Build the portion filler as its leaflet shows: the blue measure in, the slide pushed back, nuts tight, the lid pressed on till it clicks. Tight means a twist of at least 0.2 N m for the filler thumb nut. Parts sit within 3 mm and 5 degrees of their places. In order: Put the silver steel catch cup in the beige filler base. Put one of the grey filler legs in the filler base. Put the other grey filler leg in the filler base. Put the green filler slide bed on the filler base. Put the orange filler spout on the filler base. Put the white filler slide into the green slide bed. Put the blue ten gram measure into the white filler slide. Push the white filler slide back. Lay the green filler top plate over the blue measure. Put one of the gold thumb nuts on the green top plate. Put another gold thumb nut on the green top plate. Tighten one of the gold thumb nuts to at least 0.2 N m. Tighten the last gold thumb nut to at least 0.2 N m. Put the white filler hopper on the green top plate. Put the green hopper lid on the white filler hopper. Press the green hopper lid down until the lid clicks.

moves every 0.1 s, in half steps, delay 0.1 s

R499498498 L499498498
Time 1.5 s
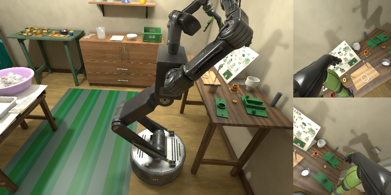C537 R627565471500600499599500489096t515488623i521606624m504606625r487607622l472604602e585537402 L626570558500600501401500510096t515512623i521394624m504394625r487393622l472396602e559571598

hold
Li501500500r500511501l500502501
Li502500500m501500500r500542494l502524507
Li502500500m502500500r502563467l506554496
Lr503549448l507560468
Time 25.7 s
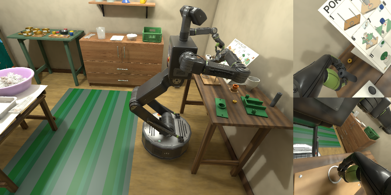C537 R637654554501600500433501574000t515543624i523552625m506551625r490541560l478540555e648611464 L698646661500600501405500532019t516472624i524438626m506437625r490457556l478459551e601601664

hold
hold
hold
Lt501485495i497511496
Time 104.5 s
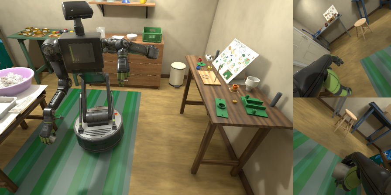C537 R336745435497600502499502400041t515515625i521572626m504570626r487569621l472567609e336682530 L465630467501600500490500599079t515501624i524406625m507406625r490460566l478461559e515610539

R634386423495446523500e514492417
R621392445492450522500e499490420
R611396459492450520500e488486422
R606400471489450518500e483480419
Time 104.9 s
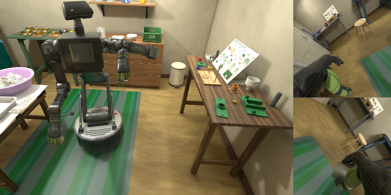C537 R363720419479598494537502407041t515515625i521572626m504570626r487569621l472567609e337679512 L465630467501600500490500599079t515501624i524406625m507406625r490460566l478461559e515610539

R603398480487448517500e481474418
R598400490485446518500e478468415
R595402500483444518500e477462413
R589408508480444517500e476454415
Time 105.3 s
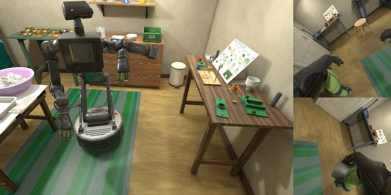C537 R385697414471592473570502429041t515515625i521572626m504570626r487569621l472567609e332672494 L465630467501600500490500599079t515501624i524406625m507406625r490460566l478461559e515610539

R585410514477442514500e473448418
R577414521474444511500e469442422
R570422527471446508500e467438427
R561428530470446506500e467434433
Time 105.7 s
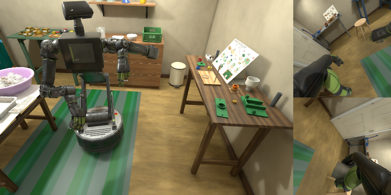C537 R405675416479578442595502468041t515515625i521572626m504570626r487569621l472567609e326660477 L465630467501600500490500599079t515501624i524406625m507406625r490460566l478461559e515610539

R552434529470450504500e466432442
R541440528466454501500e464432449
R533442529463458498500e461436458
R520442527460462494500e456442469
